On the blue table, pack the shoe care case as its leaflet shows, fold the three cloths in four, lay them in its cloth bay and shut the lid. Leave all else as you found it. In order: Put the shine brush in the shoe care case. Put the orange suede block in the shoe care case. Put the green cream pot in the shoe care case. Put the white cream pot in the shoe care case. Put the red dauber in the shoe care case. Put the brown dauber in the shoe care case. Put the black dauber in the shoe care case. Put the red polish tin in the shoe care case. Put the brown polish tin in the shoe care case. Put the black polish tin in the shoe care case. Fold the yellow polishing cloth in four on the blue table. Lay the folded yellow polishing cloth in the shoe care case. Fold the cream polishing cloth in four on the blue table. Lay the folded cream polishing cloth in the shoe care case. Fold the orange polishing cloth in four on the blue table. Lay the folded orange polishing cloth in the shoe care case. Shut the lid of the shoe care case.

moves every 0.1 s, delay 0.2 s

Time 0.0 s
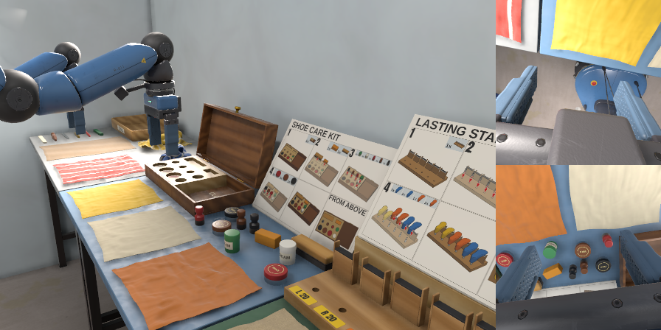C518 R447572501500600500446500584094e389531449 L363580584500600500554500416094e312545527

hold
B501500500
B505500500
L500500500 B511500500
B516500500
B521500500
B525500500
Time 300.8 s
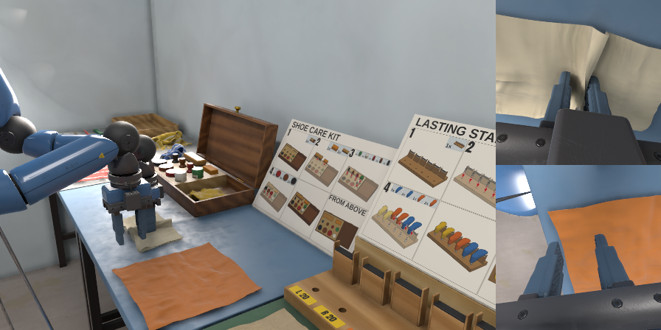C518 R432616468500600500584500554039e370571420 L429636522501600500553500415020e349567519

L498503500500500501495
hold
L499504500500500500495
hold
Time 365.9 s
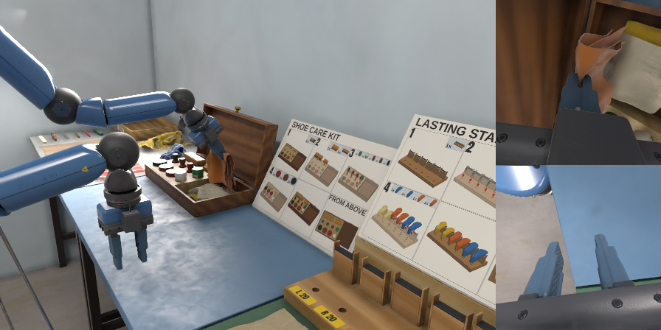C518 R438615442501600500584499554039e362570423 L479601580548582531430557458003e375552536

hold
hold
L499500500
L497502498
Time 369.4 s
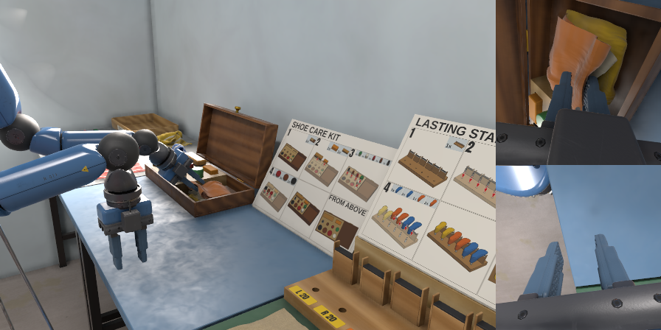C518 R438615442501600500584499554039e362570423 L460621568560571538440571464018e349567525

L494499496500500501500
L489497493499500502505
L487493492497500505500
L487488492495500508511
L491482495494500510500
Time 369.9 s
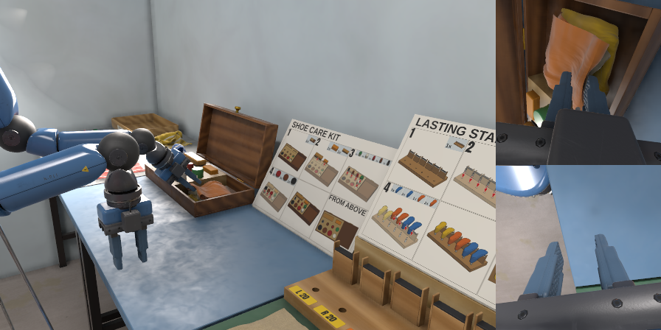C518 R438615442501600500584499554039e362570423 L457620566558572537438569463018e346568525

L497479498493500511506
L501479501493500511500
L503481503494500510503
L504484505495500508500
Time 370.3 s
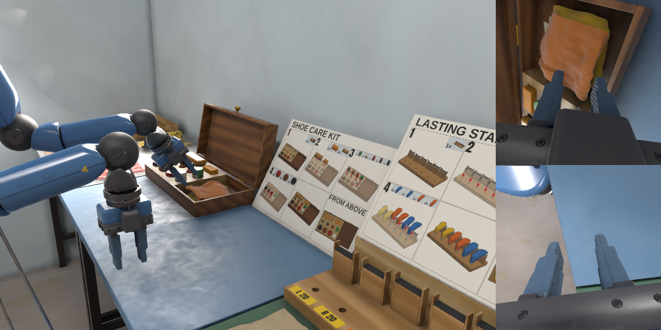C518 R438615442501600500584499554039e362570423 L454612564546583530429555457035e348567525

L504488505496500506500
L504490505497500505500
L504492504498500504500
L503495502
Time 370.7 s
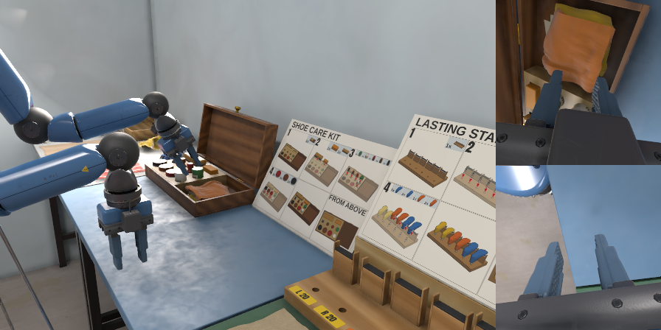C518 R438615442501600500584499554039e362570423 L455606566536590524423543453038e357563529

L501499501499500500503
L500500500
hold
L500499500
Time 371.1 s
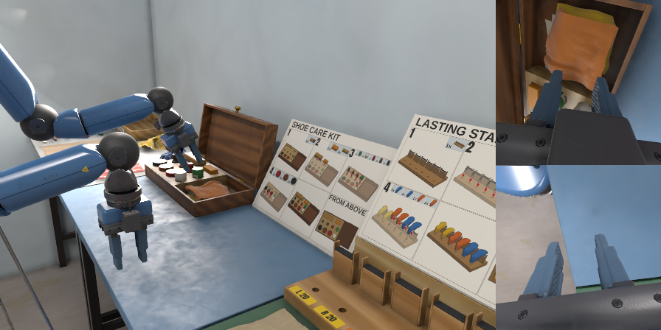C518 R438615442501600500584499554039e362570423 L456605567534591522422541453038e361561530

hold
hold
hold
L501494503499496498500
L502488507498492495500
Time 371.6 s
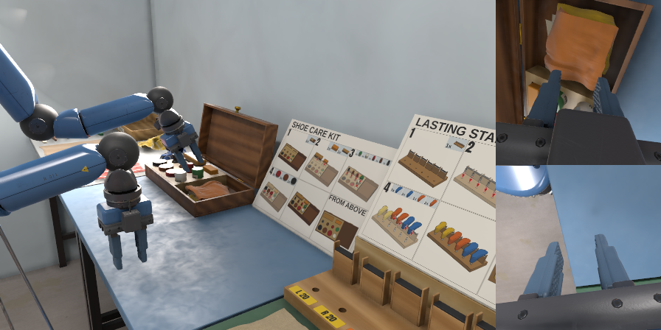C518 R438615442501600500584499554039e362570423 L456604567534591522422541453041e361561530

L502484511497489493500
L502482513496487492500
L504480514496487491500
L505480514496487491500
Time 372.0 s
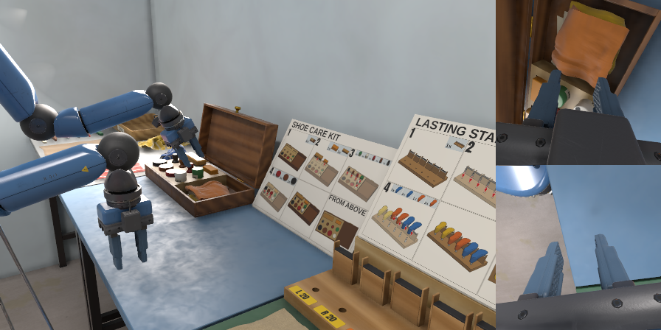C518 R438615442501600500584499554039e362570423 L457600569538590523430544444041e360561531

L505481515496486491500
L506482515496486491500
L506482516496486492500
L506482516496486492500
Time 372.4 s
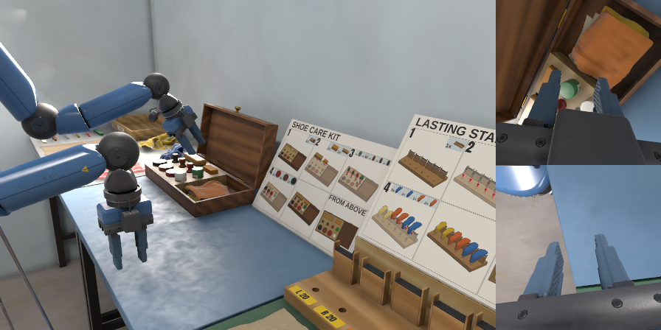C518 R438615442501600500584499554039e362570423 L459591576545586526450548428041e360561533

L506483517496486491500
L506484517496487491500
L507484517495487491500
L507484517494488490500
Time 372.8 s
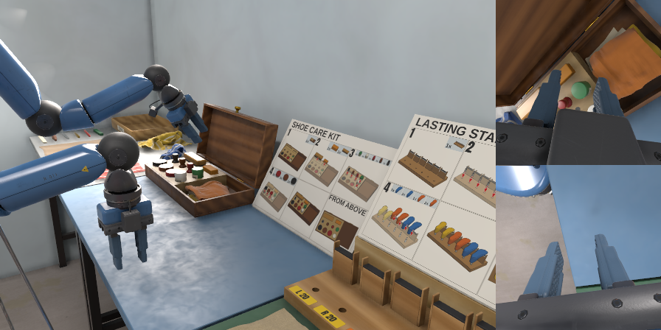C518 R438615442501600500584499554039e362570423 L462584583549581531473548417041e362560535

L508485518493488490500
L509486519493488490500
L510486519493489490500
L510486519493489490503
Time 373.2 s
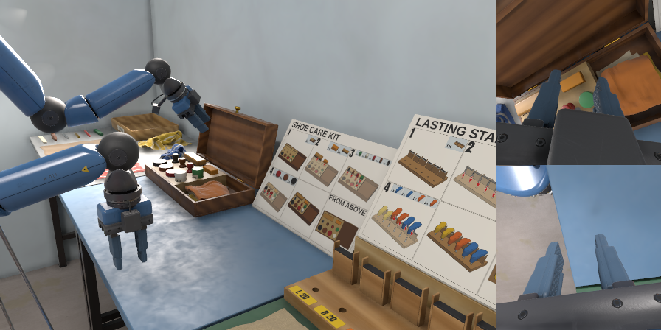C518 R438615442501600500584499554039e362570423 L465577591555577534497542409041e365558539

L510486520493489490500
L510487520493489490500
L511488521493488490500
L512487521493488490500
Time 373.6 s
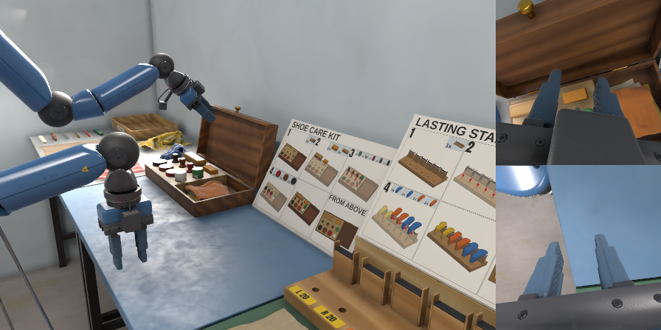C518 R438615442501600500584499554039e362570423 L470571599560572535518531407041e368554543

L512488521493489490500
L512489521493489491500
L510490519494491492500
L509492516495492493500
